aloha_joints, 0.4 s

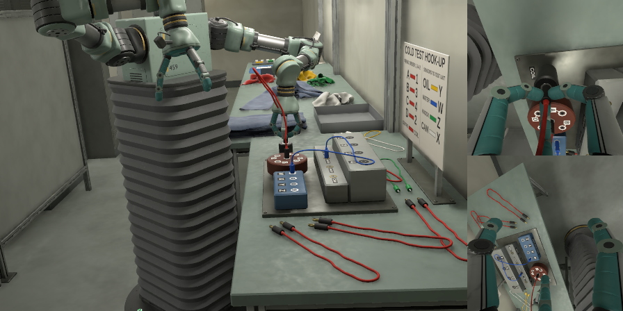R joints 121 56 -104 116 130 -106 -78, 475 -291 367, 25 -4 -97, -95 17 -26, 142, tips 0 -82 147, 71 41 147, -71 41 147. L joints 68 50 -87 125 104 -101 -9, 373 198 103, -3 -6 -100, 44 90 -7, 10, tips 0 14 131, 9 -6 131, -12 -7 132. Torso joints 455. Base. Camera 1413 -1086 561, -68 67 -29, 72 69 -8
[1.189, 0.864, -1.519, 2.189, 1.820, -1.766, -0.154, 0.07, 0.000, 0.014, 0.131, 0.009, -0.006, 0.131, -0.012, -0.007, 0.132, 2.104, 0.972, -1.810, 2.025, 2.267, -1.852, -1.354, 1.00, 0.000, -0.082, 0.147, 0.071, 0.041, 0.147, -0.071, 0.041, 0.147, 0.455, 0.000, 0.000, 0.000]

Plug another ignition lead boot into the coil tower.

[1.192, 0.866, -1.519, 2.190, 1.824, -1.769, -0.153, 0.00, 0.000, -0.002, 0.119, -0.011, 0.006, 0.111, 0.011, 0.006, 0.110, 2.105, 0.972, -1.810, 2.026, 2.267, -1.852, -1.353, 1.00, 0.000, -0.082, 0.147, 0.071, 0.041, 0.147, -0.071, 0.041, 0.147, 0.455, 0.000, 0.000, 0.000]
